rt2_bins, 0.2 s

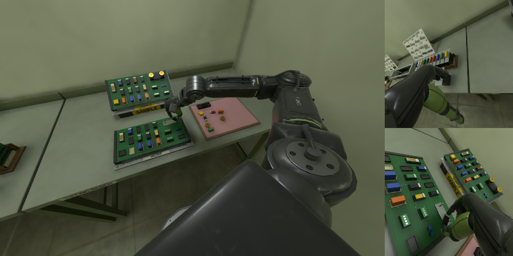R 477 -231 80, 2 1 -100, 95 32 2, 16, tips 15 25 124, 15 67 125, 7 45 63, -10 43 56, -22 42 51. L 437 379 263, -1 0 -100, -98 -20 1, 96, tips 15 12 123, 21 -106 124, 4 -106 125, -13 -107 122, -28 -104 102. Base. Head -36 51. Camera 82 -45 524, 51 -38 -77, -59 -80 0

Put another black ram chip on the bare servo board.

0 147 166 127 127 128 89 253 128 128 128 128 128 128 128 128 128 128 128 128 128 128 128 128 128 128 128 128 128 0 128 128 128 128 128 128 128 128 128 128 128 128 128 128 128 128 128 128 128 128
